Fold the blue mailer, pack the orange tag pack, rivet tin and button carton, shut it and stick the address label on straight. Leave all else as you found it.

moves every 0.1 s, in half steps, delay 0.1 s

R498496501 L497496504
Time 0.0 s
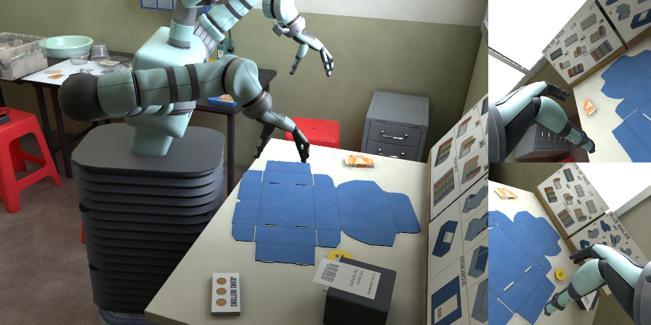C529 R522613473500600500600500495081t513490603i518589604m503590605e428575455 L548594562500600500400500505081t513510603i518411604m503410605e519540638

R496488502e498472508 L496490502e495490498
R495472503499500498500e492424520 L494474501499500498500e482468496
R493456504e493394524 L493456504e475450495
R493446504e499390523 L493444504e475444495
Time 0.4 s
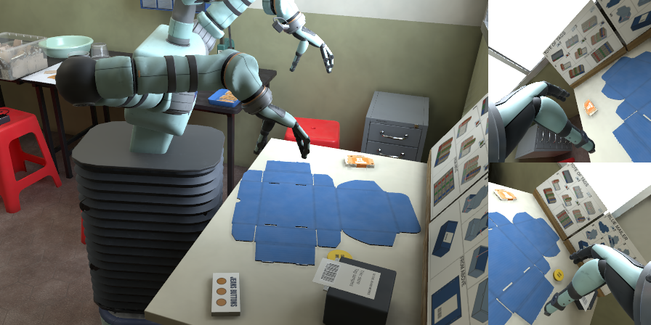C529 R522606473500600500600500495081t513490603i518589604m503590605e426561459 L548587562501600500400501505081t513510603i518411604m503410605e515533637

R496448502e505404518 L495446503e481450494
R501456502e508420511 L501458502e486458494
R503462501e508430507 L504466500e490462494
R503470501e512432505 L504472503e493464495
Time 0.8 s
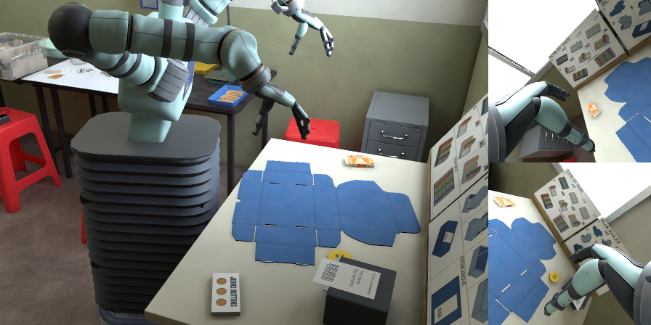C529 R522597473500600500600500495081t513490603i518589604m503590605e426542462 L548578562501600500400501505081t513510603i518411604m503410605e511523636

R501484502500500500500e514442504 L502484504500500500500e497474495
Re512470505 L499496503e502492495
R499498503 L499500503e502502499
hold
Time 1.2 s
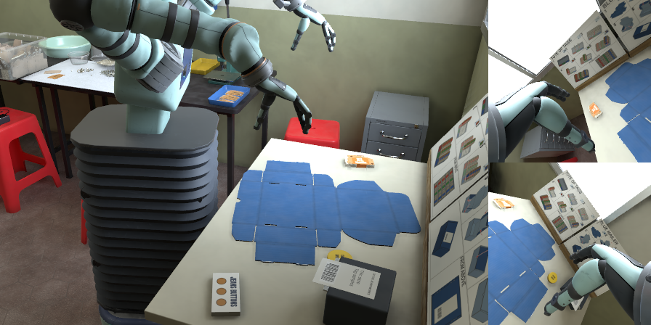C529 R522596473500600500600500495081t513490603i518589604m503590605e428534463 L548577562500600501400500505081t513510603i518411604m503410605e511519636

hold
hold
B497497496
B490488485
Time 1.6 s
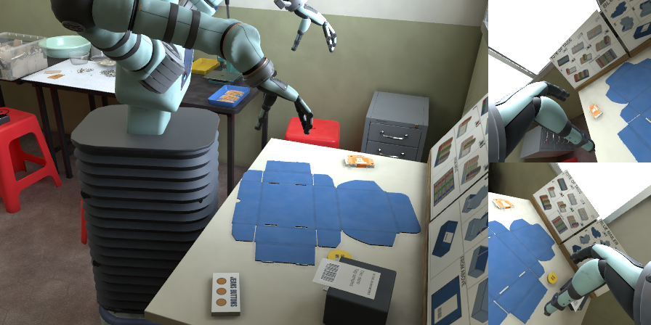C529 R521596472500600500600500494081t513490603i518589604m503590605e427534463 L548577561500600500400500506081t513510603i518411604m503410605e510519635

L492494498500500500500 B480478471
L487494489 B471469459
B464463451
R487498492 B461460446
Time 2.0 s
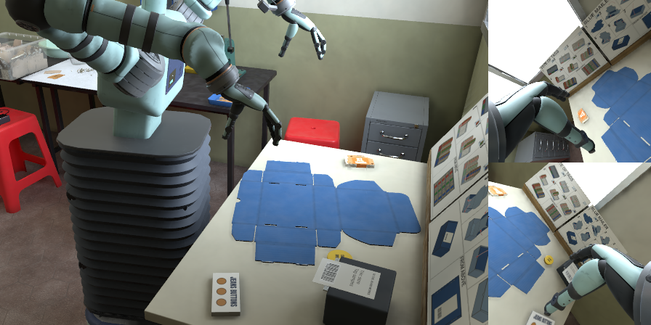C529 R496596452500600500598500483081t513490603i518589604m503590605e400534454 L532577536500600500401500517081t513510603i518411604m503410605e503519614

B461459445
B464462450
B470468458
B478477469
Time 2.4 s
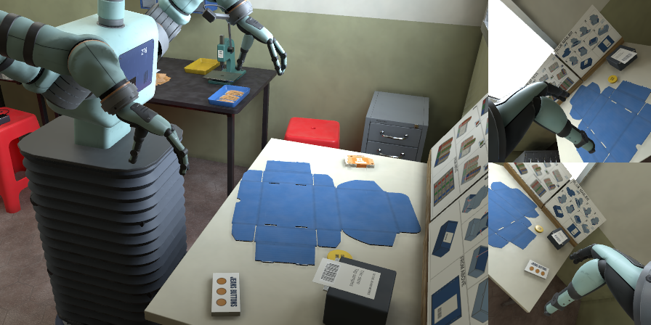C529 R457596428501600500595499468081t513490603i518589604m503590605e365534445 L506577506501600501405500532081t513510603i518411604m503410605e491519589

B488487483
hold
hold
hold
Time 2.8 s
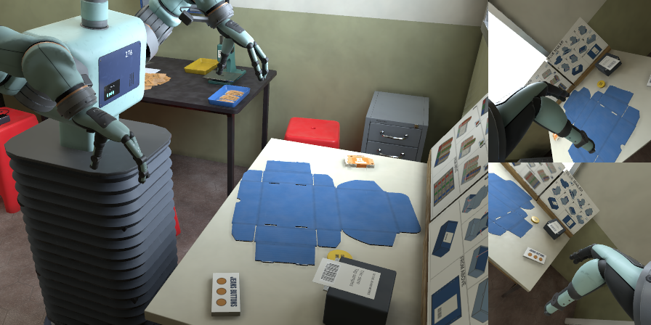C529 R451596426500600500594500465081t513490603i518589604m503590605e358534444 L502577502500600500406500535081t513510603i518411604m503410605e488519584

hold
hold
hold
L497496503
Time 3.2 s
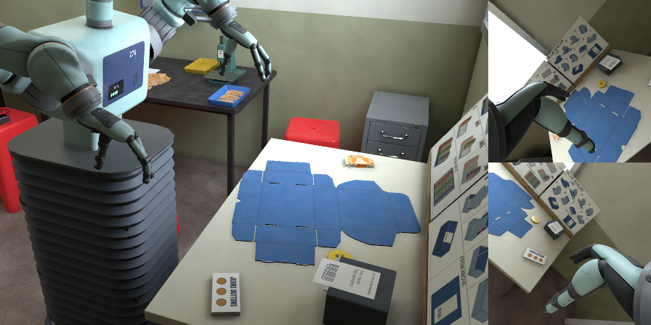C529 R450596425500600500594500465081t513490603i518589604m503590605e357534444 L501577501500600500406500535081t513510603i518411604m503410605e488519584

hold
hold
hold
E509498
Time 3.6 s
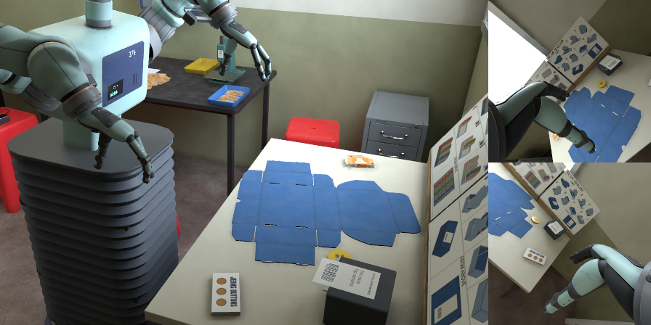C529 R451596425500600500594500465081t513490603i518589604m503590605e358534444 L502577502500600500406500535081t513510603i518411604m503410605e488519584

E532494
E562488
E585484
E588483
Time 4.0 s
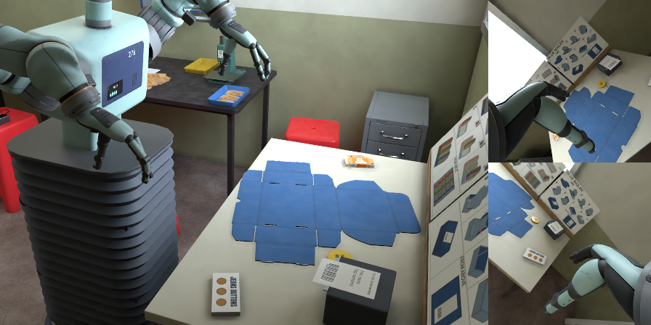C529 R450596425500600500594500465081t513490603i518589604m503590605e358534444 L502577502500600500406500535081t513510603i518411604m503410605e488519584

E568487
hold
hold
hold
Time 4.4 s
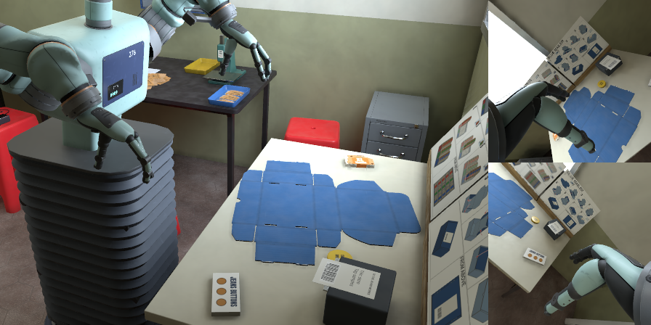C529 R451596425500600500594500465081t513490603i518589604m503590605e358534444 L502577502500600500406500535081t513510603i518411604m503410605e488519584

hold
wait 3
L499498503
L499502498500504500500
L500510494499510503500e520522497
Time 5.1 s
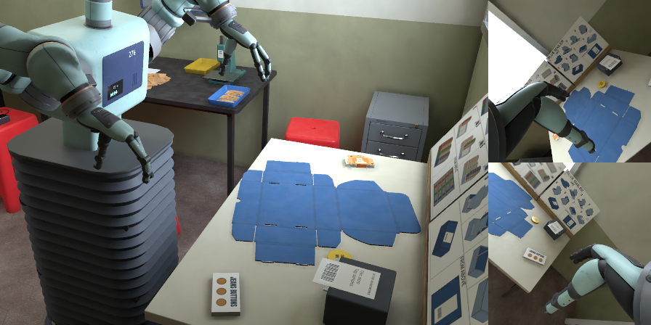C529 R450596425500600500594500465081t513490603i518589604m503590605e358534444 L502577501500600500407500536081t513510603i518411604m503410605e488520583

L502516489497516503500e534536500
L505524483495522504500e545550500
L507528478491526505500e554568501
L513530476487528505500e558582506
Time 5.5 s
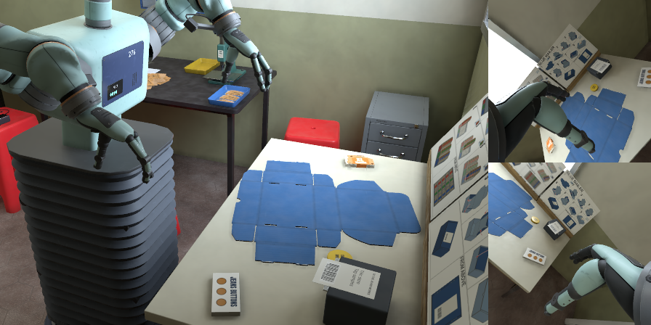C529 R450596425500600500594500465081t513490603i518589604m503590605e358534444 L503584496496600496415499552081t513510603i518411604m503410605e497530584

L521532477484530504500e558594513
L530530483479528501500e559610521
L543530490474522499500e553626529
L560530501473516497500e544636537
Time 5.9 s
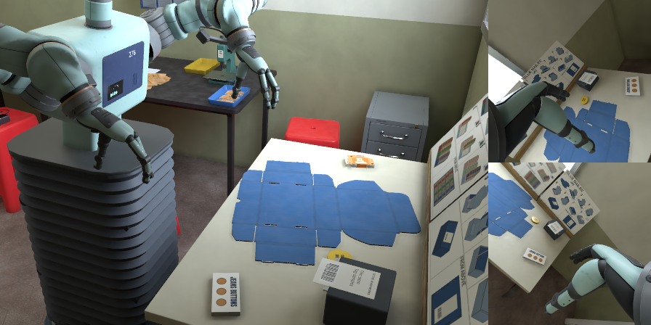C529 R451596425500600500594500465081t513490603i518589604m503590605e358534444 L510590492494599484425506566081t513510603i518411604m503410605e510554588

L578534516472510493500e531642544
L595538533472502489500e516644556
L607546554477492483500e500644564
L614554577482484481500e486638565
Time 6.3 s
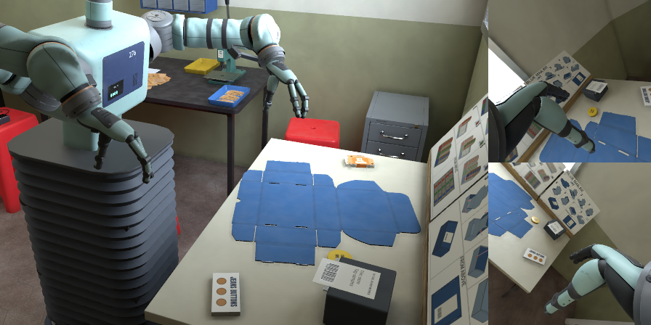C529 R451596425500600500594500465081t513490603i518589604m503590605e357534444 L531599498501594466428524565081t513510603i518411604m503410605e514584600

L616564600489478481500e472630568
L611572617497474480500e459618568
L601576629503470480500e451602565
L583574633508470480500e448586562
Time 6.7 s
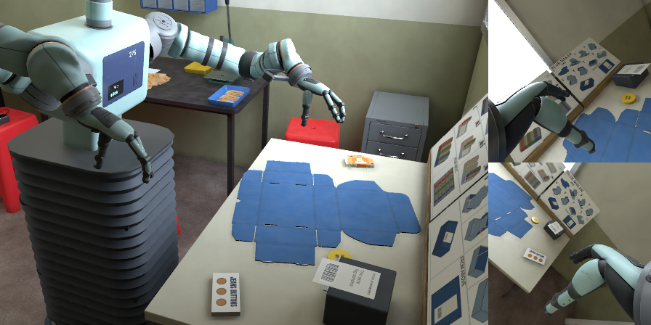C529 R451596425500600500594500465081t513490603i518589604m503590605e357534444 L558617526522591466421537549081t513510603i518411604m503410605e506610615

L567570631513472483500e447570554
L551560620514476486500e452556543
L536548602514480491500e460542536
L522536577512484493500e471528526
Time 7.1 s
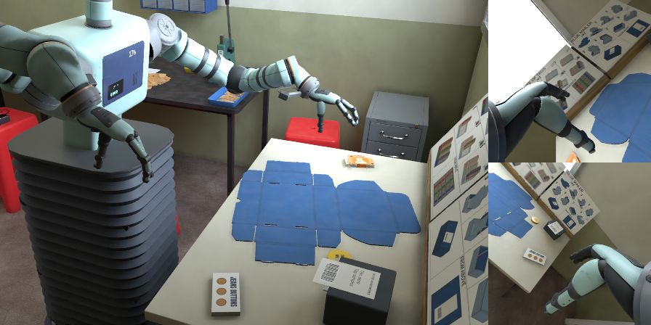C529 R450596425500600500594500465081t513490603i518589604m503590605e358534444 L568629549534591478418540540081t513510603i518411604m503410605e495622626

L512520549509490495500e481516513
L504506522
hold
hold
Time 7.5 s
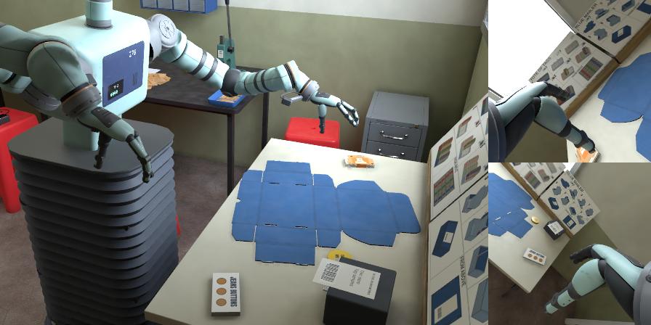C529 R451596425500600500594500465081t513490603i518589604m503590605e358534444 L570632555537591483417540538081t513510603i518411604m503410605e492624628

hold
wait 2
L496494501
hold
hold
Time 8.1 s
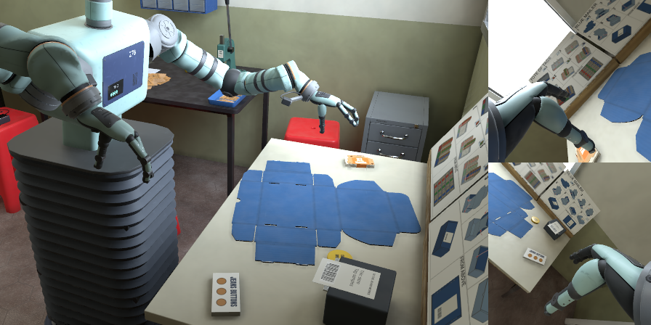C529 R451596425500600500594500465081t513490603i518589604m503590605e358534444 L570631555537591483417541538081t513510603i518411604m503410605e492624628

L498496501
R500496500
R508496499497496499500
R520496497497492497500
R535494491493488494500
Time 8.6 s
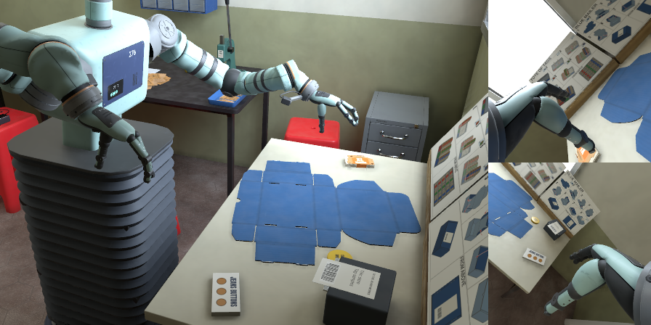C529 R452596425501600499594499467081t513490603i518589604m503590605e359535442 L570631555537591483417541538081t513510603i518411604m503410605e493624628

R551492488490484491500
R568488488490480489500e541544442
R581486487488478485500
R594486489487478481500
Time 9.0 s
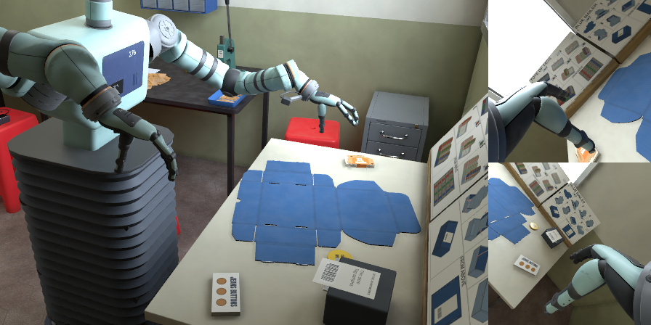C529 R466594422508599493598491480081t513490603i518589604m503590605e368543430 L570631555537591483417540538081t513510603i518411604m503410605e493624628

R606486493487478477500
R616484496487478475500
R621484500488480473500
R625488505491484471500e602594464
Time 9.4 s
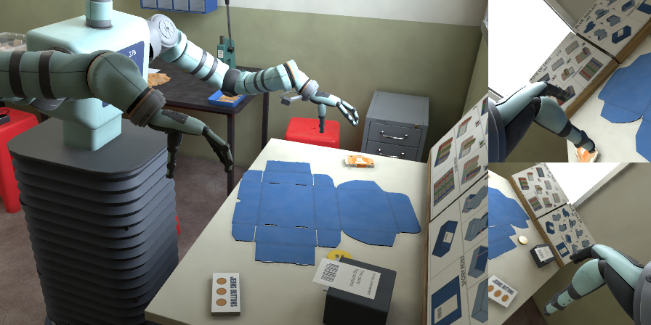C529 R491592419525596487597474498081t513490603i518589604m503590605e386560418 L570631555537591483417540538081t513510603i518411604m503410605e492624628

R625494509493488470500e609606479
R623502514494492472500e616608496
R620514520498496477500e618606514
R614524526503500480500e616604532
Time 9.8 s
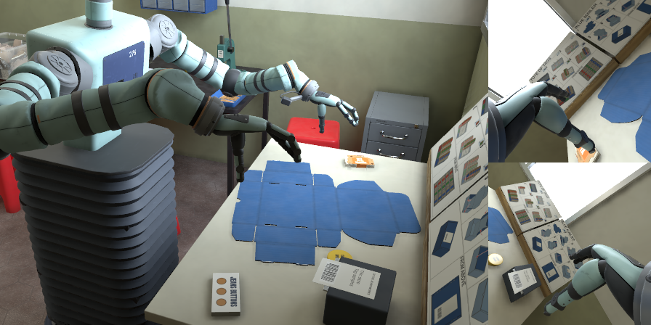C529 R519592421544589487590457508081t513490603i518589604m503590605e411583417 L570631555537591483417540538081t513510603i518411604m503410605e492624628

R606538533505504483500e609602547
R597552543505504490500e602594563
R588562553507504495500e593586574
R576570562509504501500e584574582
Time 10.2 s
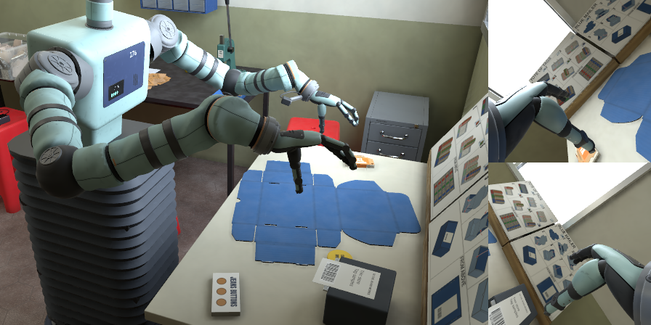C529 R545604431551586491586449503081t513490603i518589604m503590605e433603429 L570631555537591483417541538081t513510603i518411604m503410605e492624628

R564576570508502505500e572564584
R554574576507500506500e561552584
R543570576505500509500e549542580
R531562572505500509500e539532571
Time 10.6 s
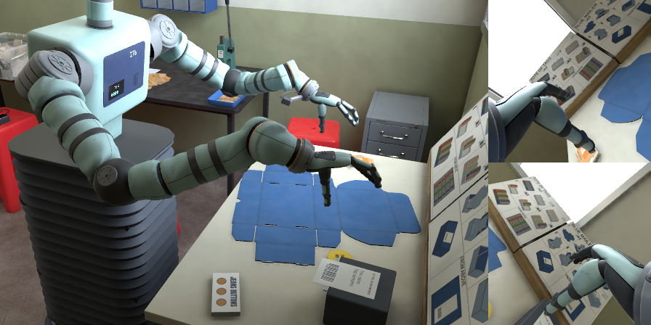C529 R557619444547588496588453500081t513490603i518589604m503590605e447614447 L570631555537591483417540538081t513510603i518411604m503410605e492624628

R521552563503500508500e528524560
R512538549503498508500e522516547
R506524534
R502510518501500502500
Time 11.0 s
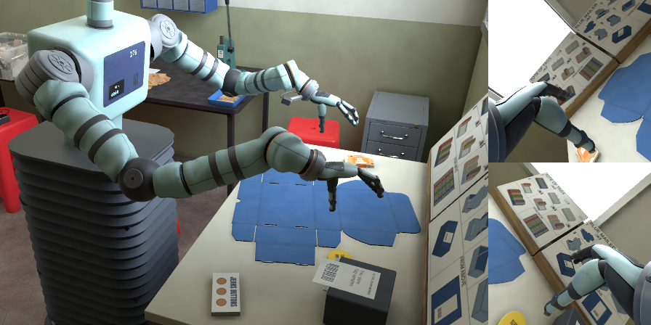C529 R561631457541591500591459500081t513490603i518589604m503590605e451619457 L570631555537591483417540538081t513510603i518411604m503410605e492624628

hold
hold
R496498500
hold
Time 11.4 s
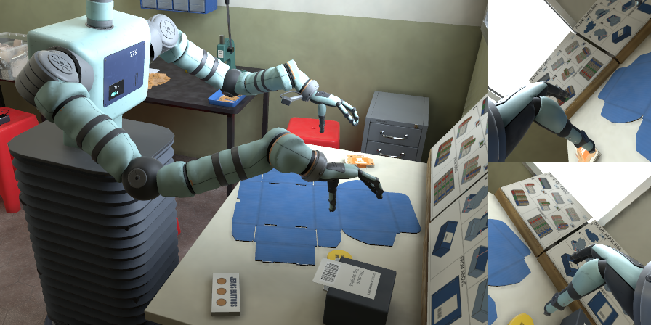C529 R561632459541591500591459499081t513490603i518589604m503590605e451619458 L570631555537591483417541538081t513510603i518411604m503410605e492624628

R497506499 L498506501
R497530499 L498532501
R496558501 L497560499
R496582501 L497582499
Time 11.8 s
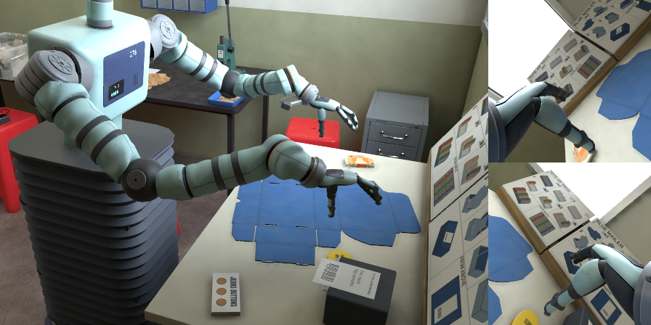C529 R561639458541591500591459499081t513490603i518589604m503590605e450621459 L570639555537591483417540538081t513510603i518411604m503410605e490627628

R496588500 L496590500
R496572500 L496574501
R494548500 L496548501
R494520500 L496522500
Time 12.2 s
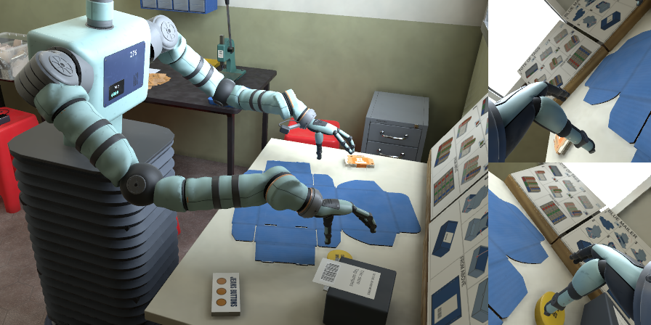C529 R561656458541591500591459499081t513490603i518589604m503590605e449625461 L570656555537591483417540538081t513510603i518411604m503410605e485633627

L497502499
L498496501502498499500
R498496501
hold
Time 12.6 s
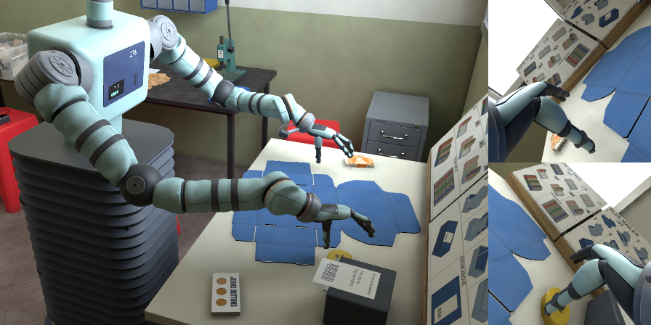C529 R561656458541591500591459499081t513490603i518589604m503590605e448625461 L570656555537591484416540537081t513510603i518411604m503410605e485633626

R496502501500498500500 L497502499
R494516502 L496518500
R494526502 L494528500
R494526502 L494526500
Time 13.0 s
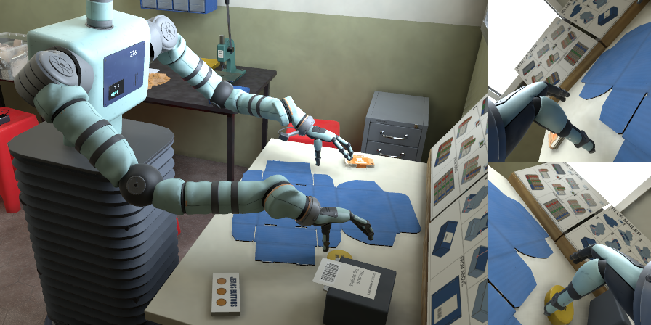C529 R561661459541591500591459500081t513490603i518589604m503590605e448625462 L569661555537592484416540537081t513510603i518411604m503410605e483635626

R494518500 L494518500
hold
L500510500
R499510498 Lt501504499
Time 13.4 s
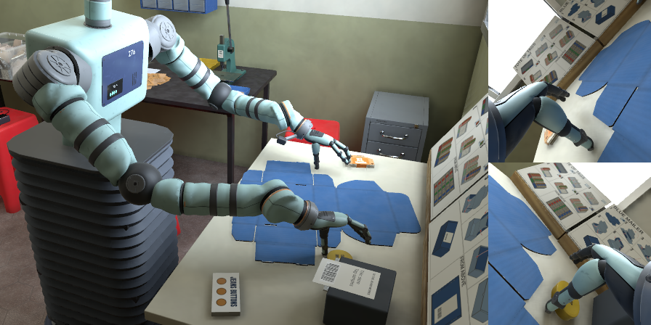C529 R560662459540592500592460500081t512492604i518589604m503590605e449625462 L569662555537592484416540537081t512508604i518411604m503410605e483635625

Rt501496499 L502510499499500498500t501504499
L500508500t501504499
R496508500t501495498 L498508501t502504499
R487504500 L494504500t502505498
R477500500t501493498 L488502502e493502509
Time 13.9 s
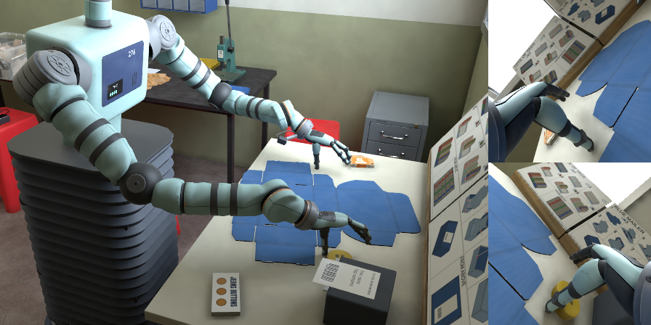C529 R559662459540592500592460500081t512492604i518589604m503590605e448626462 L568662555536592484416540538081t512507604i518411604m503410605e483635626

R464498501t501493498 L484500502t503507498
R456498503t501494498 L478498499t503509498
R448500504 L475498501
R442500504 L472500500t501505498
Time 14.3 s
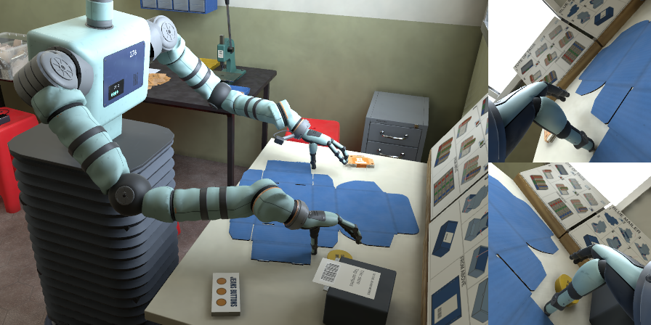C529 R551661459540592500592460500081t513488603i518589604m503590605e438633460 L565662556537592484416540537081t514513603i518411604m503410605e481636628

R440500505 L467500497
R438500506t500499499 L465498498
R438500506t500499500 L465498498t501501500
R438500506t499500500 L465498498
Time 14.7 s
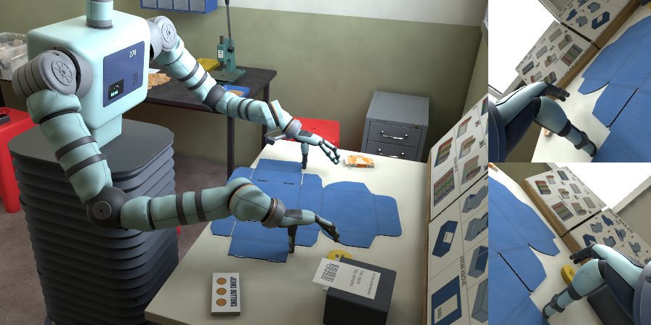C529 R538662461541591500591459500081t513487602i518589604m503590605e426641458 L558662555537591484417541537081t513514602i518411604m503410605e476639629

R438500506t499501500 L465500498t500499500
R438500506 L469500497
R441502507 L474500499t500499500
R447502507 L479498501
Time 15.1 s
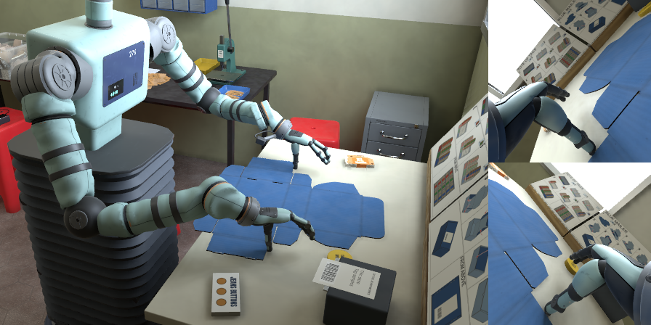C529 R525661462541591500591459500081t512490603i518589604m503590605e414645458 L551662555537591484417541537081t513512602i518411604m503410605e472641630

R457502505t501497500 L482498502
R463500505 L484498502
R467500504 L484498502t501500500
R474500503t501497499 L486498503
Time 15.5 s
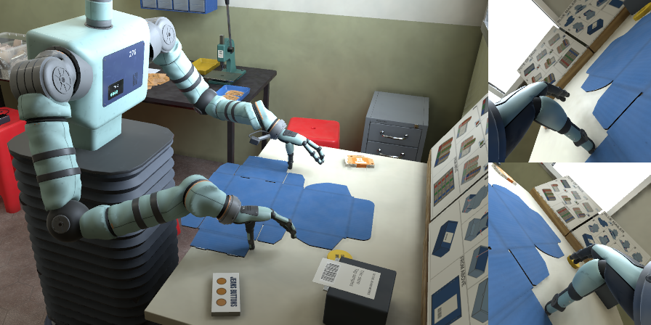C529 R517661463541591500591459500081t513489603i518589604m503590605e406647458 L548662555537591484417541537081t513511603i518411604m503410605e469642631

hold
R494500500 L496498501
Lt500501499
Lt499502499
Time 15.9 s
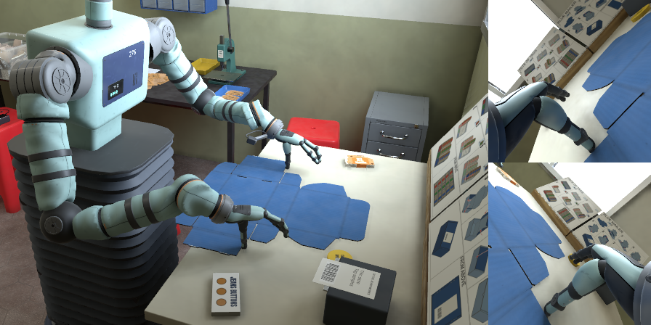C529 R515661464540591500591460500081t513489603i518589604m503590605e405647458 L547662556537591484417541537081t514510603i518411604m503410605e468643631

R500494500 L501492497t499503498
R502480499 L505478496498500501500t499504498
R500470504506500498500t500499500 L515472494498504505500t499502500
R484472521515498499500t500501501 L528480490493510515500t500499502
R468474540525494497500e478508510 L538486486489512523500t500497502
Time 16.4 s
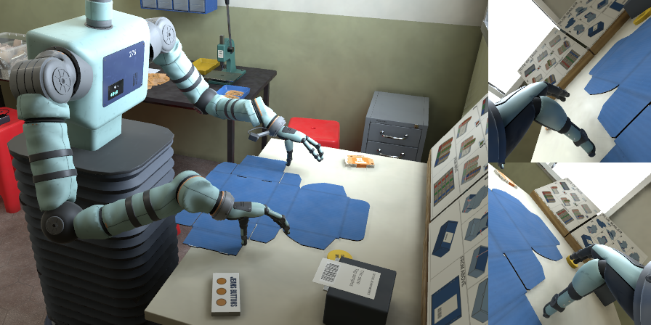C529 R515658465541591503591459499081t513488603i518589604m503590605e405647458 L550658554534592482416538539081t512513602i518411604m503410605e474639631

R457474552531494497500 L542488487487514528500
R455474557535494496500 L544490486485516529500
R454480560537492495500 L544492486480512527500
R452486560537492497500 L541494489475506524500
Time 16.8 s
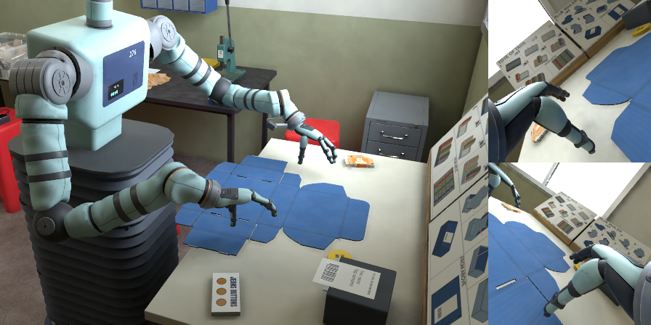C529 R505652479543585529590458492081t513489603i518589604m503590605e396650461 L560657550509594467414524544081t513510603i518411604m503410605e487629630

R452492560537492497500 L535496491471500519500
R452500560537490495500 L532500495469496516500
R451508558537490495500 L528502496469492514500
R451516558537492497500 L525504497467488510500
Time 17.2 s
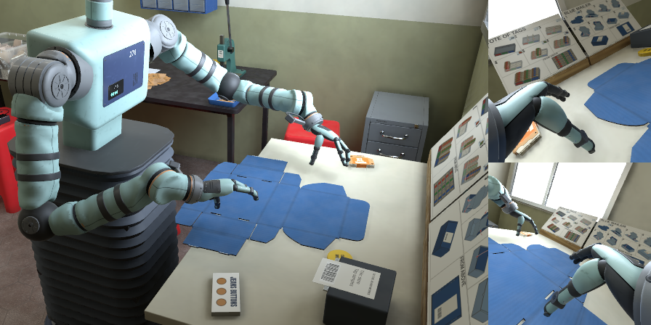C529 R494652493542573554590458486081t513489603i518589604m503590605e385651466 L567657548497584446410521538081t513510603i518411604m503410605e490628627

R454520560537492497500e448502528 L522508501467486508500
R458522554533492496500e456498520 L518508502467484508500
R467520542525494497500e468496505 L515508501469484507500
R478518527516496498500 L515510499469484507500
